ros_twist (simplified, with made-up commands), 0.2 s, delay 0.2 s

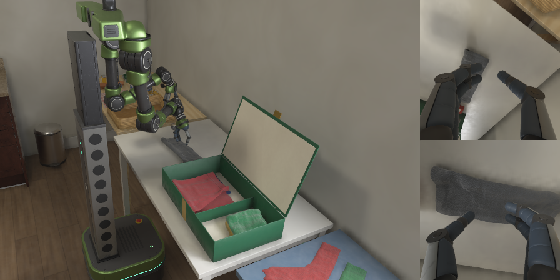R 426 23 94, 2 0 -100, -37 93 -1, 53, tips 0 -36 145, 12 35 147, -12 35 147. L 453 273 238, 1 0 -100, 91 42 1, 27, tips 0 22 145, 12 -21 146, -12 -21 147. Base. Camera -389 -1829 1185, 42 77 -47, 89 -46 5

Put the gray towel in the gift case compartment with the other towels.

right_twist: {linear: {x: 0.016, y: 0.048, z: -0.075}, angular: {x: 0.03, y: -0.01, z: -0.41}}
right_gripper: {position: 0.054}
right_thumb: {thumb_x: 0.000, thumb_y: 0.000, thumb_z: 0.000}
right_index: {index_x: 0.000, index_y: 0.000, index_z: 0.000}
right_middle: {middle_x: 0.000, middle_y: 0.000, middle_z: 0.000}
left_twist: {linear: {x: 0.031, y: 0.022, z: 0.020}, angular: {x: 0.00, y: 0.01, z: 0.08}}
left_gripper: {position: 0.026}
left_thumb: {thumb_x: 0.000, thumb_y: 0.000, thumb_z: 0.000}
left_index: {index_x: 0.000, index_y: 0.000, index_z: 0.000}
left_middle: {middle_x: 0.000, middle_y: 0.000, middle_z: 0.000}
cmd_vel: {linear: {x: 0.000, y: 0.000}, angular: {z: 0.00}}
